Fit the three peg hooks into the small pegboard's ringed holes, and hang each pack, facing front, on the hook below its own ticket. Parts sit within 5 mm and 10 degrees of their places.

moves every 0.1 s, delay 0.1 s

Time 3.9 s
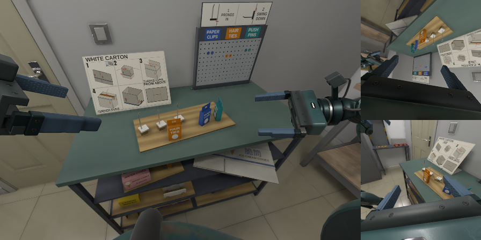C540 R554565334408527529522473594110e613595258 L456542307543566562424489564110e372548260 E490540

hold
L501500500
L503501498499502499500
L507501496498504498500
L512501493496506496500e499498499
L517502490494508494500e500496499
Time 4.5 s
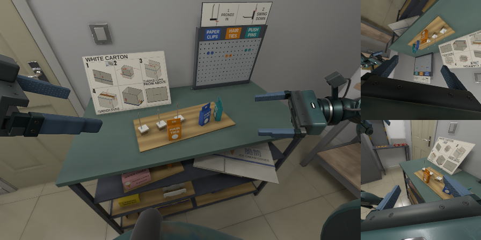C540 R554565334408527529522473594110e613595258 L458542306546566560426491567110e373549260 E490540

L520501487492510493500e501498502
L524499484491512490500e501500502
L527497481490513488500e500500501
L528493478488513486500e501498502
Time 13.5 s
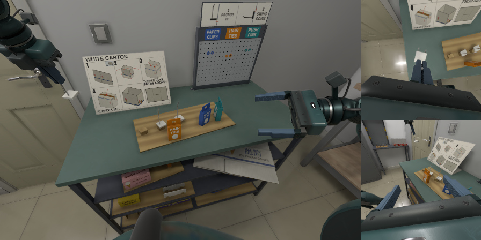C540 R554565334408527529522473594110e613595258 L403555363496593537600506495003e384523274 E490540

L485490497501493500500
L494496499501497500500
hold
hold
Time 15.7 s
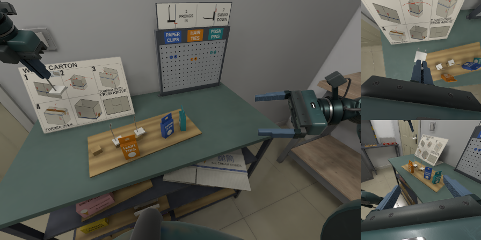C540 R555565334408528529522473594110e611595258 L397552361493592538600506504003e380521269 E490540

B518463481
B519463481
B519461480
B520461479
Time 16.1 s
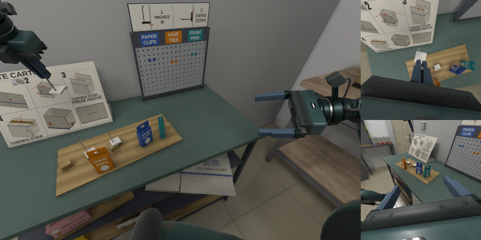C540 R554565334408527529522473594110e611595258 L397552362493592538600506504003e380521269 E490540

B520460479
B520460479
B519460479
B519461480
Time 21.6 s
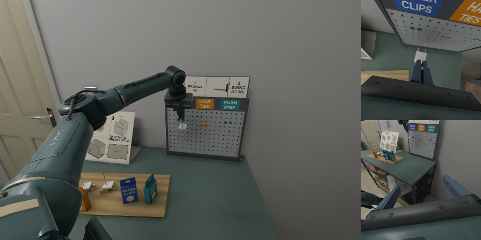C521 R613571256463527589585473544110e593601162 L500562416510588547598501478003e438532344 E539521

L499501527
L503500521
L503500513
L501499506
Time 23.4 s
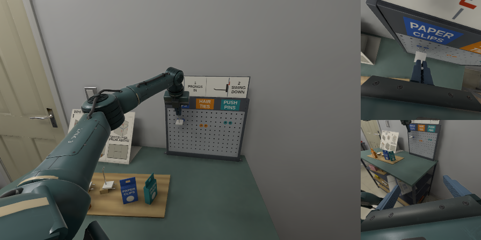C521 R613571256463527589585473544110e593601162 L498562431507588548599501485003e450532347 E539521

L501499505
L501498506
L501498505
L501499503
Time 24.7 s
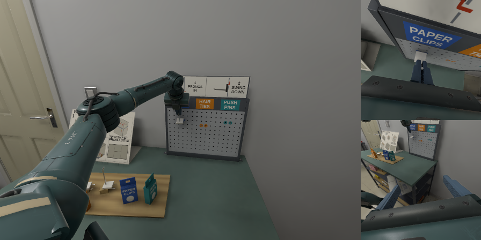C521 R613571256463527589585473544110e593601162 L498563434508580559599501485003e447533347 E539521

L499508495517500497500
L499508495516500497500
L499508496516500498500
L499509497516500498500
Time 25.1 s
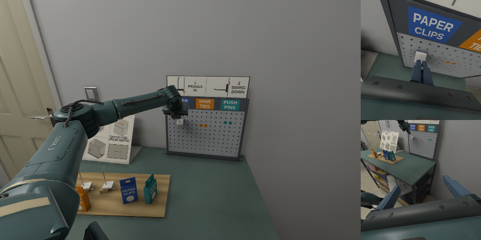C521 R613571256462527589585473544110e593601162 L498567432511563577599501485003e433538344 E539521

L499509497516501497500
L499510498516501497500
L499510499516500497500
L499510500517500498500
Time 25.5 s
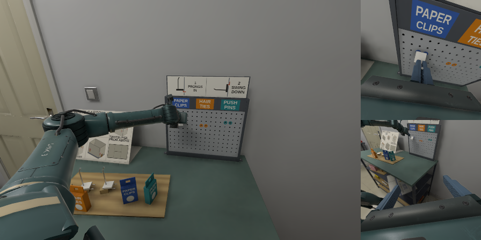C520 R613571256463527589585473544110e593601163 L498571430514542590599501484003e426543342 E539521

L499510500517500498500
L499510501516500497500
L499510502516499497500
L499510503517499497500
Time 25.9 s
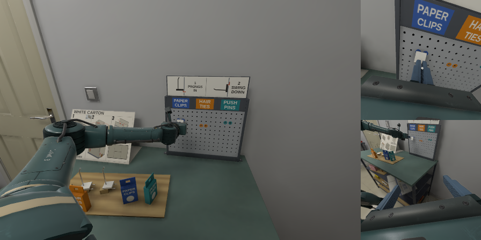C520 R613571256463527589585473544110e593601163 L498575429516517597599501483003e424549341 E539521

L499511504517500497500
L499511504516500498500e513510506
L500510505515499498500
L500508505513499498500
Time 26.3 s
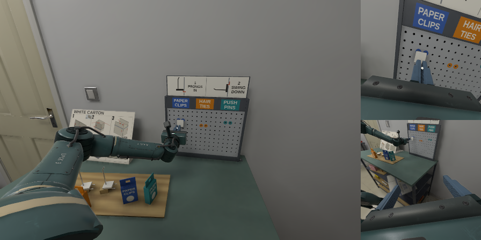C520 R613571256463527589585473544110e593601163 L498580430517491598599501483003e427554342 E539521

L500507505509500498500
L500504504504500499500
hold
hold
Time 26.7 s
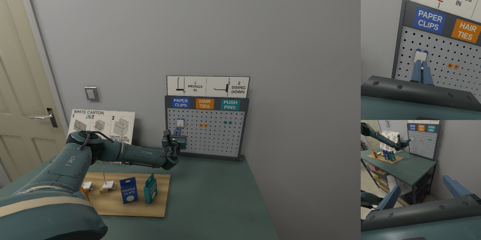C520 R613571256463527589585473544110e593601163 L498582430517479596599501483003e432557344 E539521

L499500503499499501523
hold
L500500502
L501500500500500500500
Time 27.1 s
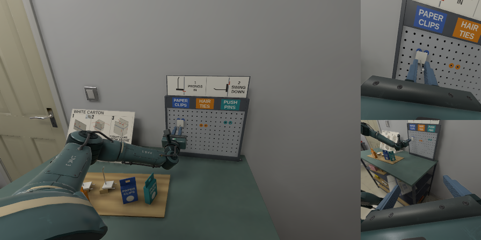C521 R613571256463527589585473544110e593601162 L497582431516479597599501484021e432557344 E539521

L500500498
L497500487
L495499475498500500500
L495496473493500501500
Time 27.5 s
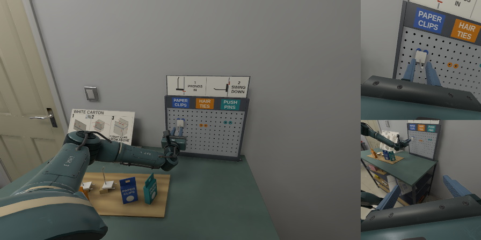C521 R613571256463527589585473544110e593601162 L497582427516480597599501484026e431557343 E539521

L496492478487500502500
L498490483483500503500
L498490487482500503500
L499490490482500503500
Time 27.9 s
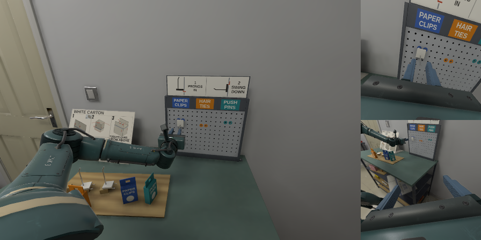C521 R613571256463527589585473544110e593601162 L495579418516500599599501484026e421554339 E539521

L498491490481500503500
L494492488481502503500
L488495486483505504500
L478500485486509506500
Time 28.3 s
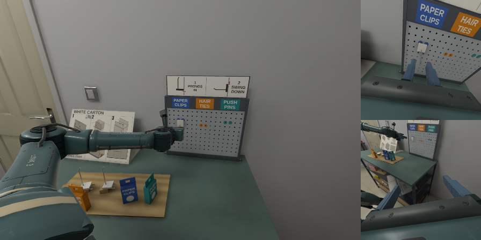C521 R613571256462527589585473544110e593601162 L493575413517528594598501482026e415550336 E539521

L470506485490513507500
L465508485492516507500
L464509485494517506500
L464509485494517506500e471511459
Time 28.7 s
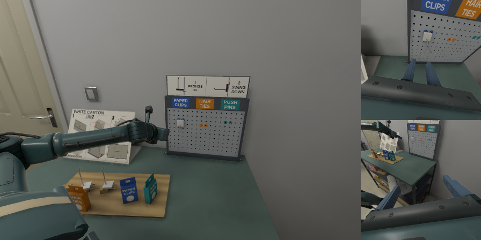C521 R613571256462527589585473544110e593601162 L480577406532544584592506462026e401551323 E539521

L463510484494517507500e476509462
L463510484494517507500
L463511484494517507500
L463509484494518507500
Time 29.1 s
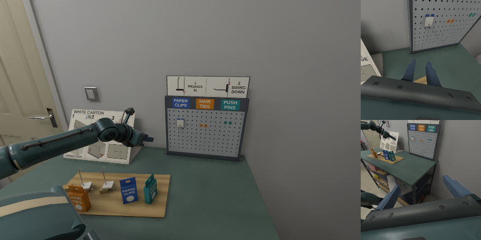C521 R613571256463527589585473544110e593601162 L464581399546555570579510440026e390554306 E539521

L463509483494518506500
L464509483494518506500e495508485
L463509483494518506500e497511489
L463509483494518507500
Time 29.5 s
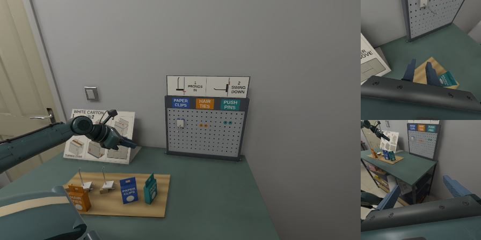C521 R613571256463527589585473544110e593601162 L447585392557565551560510420026e386555296 E539521

L463509483494517507500
L461509483494517507500
L461509483494517506500
L462509483494517506500
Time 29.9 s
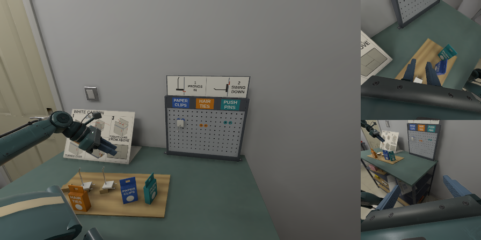C521 R613571256463527589585473544110e593601162 L430588384561574529537506407026e385557295 E539521

L464508484494516506500
L472507487496512505500
L480505491497508504500
L488503495498505503500
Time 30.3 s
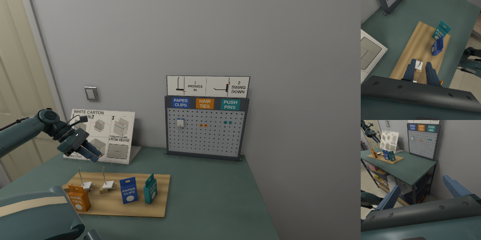C521 R613571256463527589585473544110e593601162 L416592378559580511517501401026e386555297 E539521

L495501499
L499501500
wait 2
L499500500
hold
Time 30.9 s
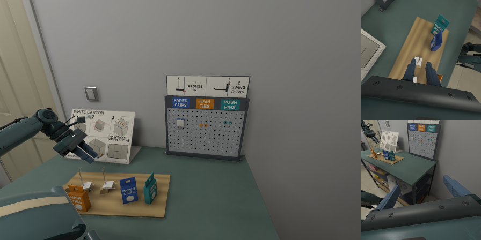C521 R613571256463527589585473544110e593601162 L414592377558581508513500401026e386555298 E539521

hold
L505511501
L510524502
L512533503
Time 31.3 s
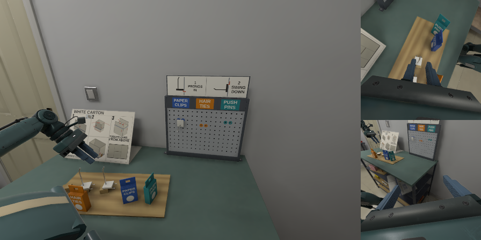C521 R613571256463527589585473544110e593601163 L414594377558581508514500401026e386555298 E539521

L512535503500501500500
L510530502
L507522501e501505501
L504513500
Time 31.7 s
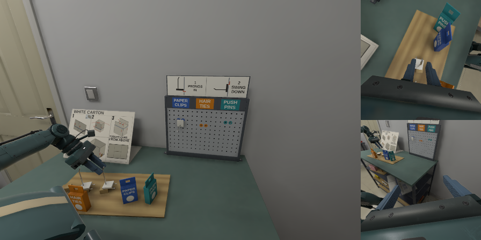C521 R613571256463527589585473544110e593601162 L419608378558581507512500401026e387556300 E539521

L501505500
L500502500
L500501500
hold
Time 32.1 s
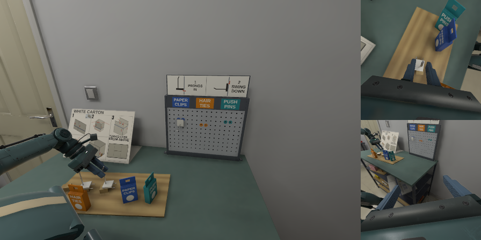C521 R613570256463527589585473544110e594601162 L420611378558581507513500401026e387556300 E539521

hold
L500500500500500500474
hold
hold
hold
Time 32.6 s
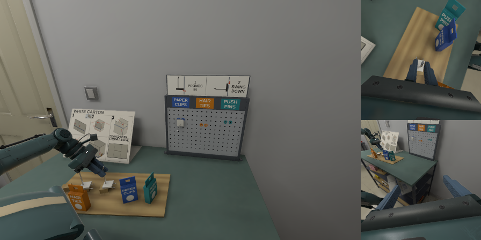C521 R613571256463527589585473544110e594601162 L420611378558581507513500401013e387556300 E539521

hold
hold
L500493500
L500480500
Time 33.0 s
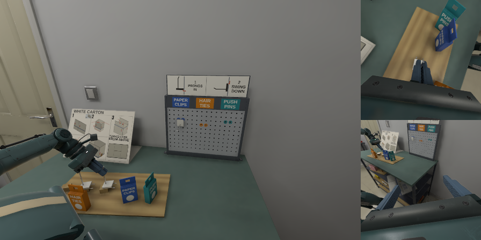C521 R613571256463527589585473544110e594601162 L420611378558581507513500401003e387556300 E539521

L507472502501497499500
L520470506501493498500
L533473511502489498500
L543479514502486498500
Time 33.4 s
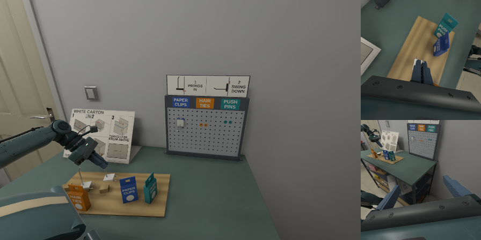C521 R613571256463527589585473544110e594601163 L424601380559580511518501402003e387555299 E539521

L548484516502484497500
L551485517503484496500
L549485517503484496500e505497512
L549485516503483497500e507496516
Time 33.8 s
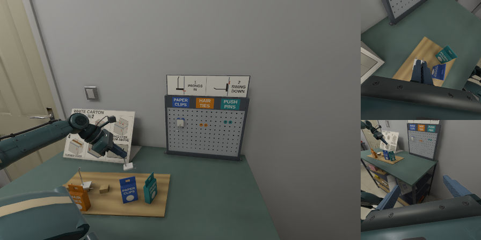C521 R613571256463527589585473544110e594601162 L444593387557577527539503408003e387553301 E539521

L548485516503483497500e510495521
L548485516503483497500
L548485516503483496500
L549485516503483496500
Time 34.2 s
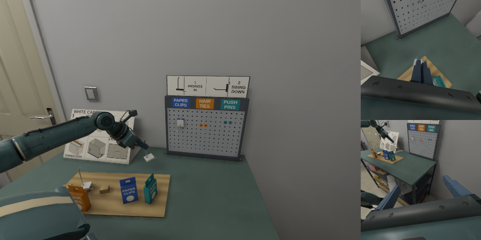C521 R613571256463527589585473544110e593601162 L466587394551574545561506421003e392552310 E539521

L548485517502483497500
L547485517502483497500
L547485516503482496500
L548485516503482496500
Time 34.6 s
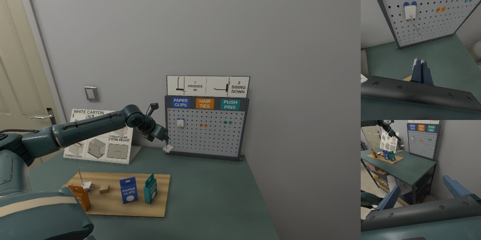C521 R613571256463527589585473544110e593601162 L487580401541569559579506439003e403549326 E539521

L547484516503483497500e549491535
L547485516503483497500e552487531
L546484515503483497500e555490527
L544486514503484497500e555492521
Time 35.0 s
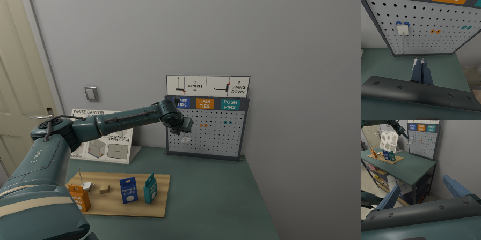C521 R613571256463528589585473544110e593601162 L508574408527565571592504462003e424546341 E539521

L538488511503487497500
L529491508502490498500
L518493505501494499500
L509497503
